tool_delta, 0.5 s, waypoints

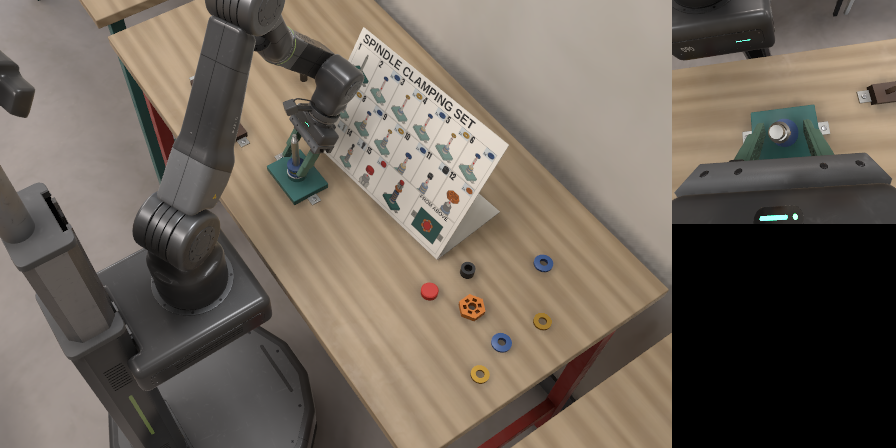R -92 1335 1045, -44 85 -27, -51 0 86, 54. Base. Camera 2249, 0 83 55, 100 0 0

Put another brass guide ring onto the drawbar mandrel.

R498497487500499500500 B500500500
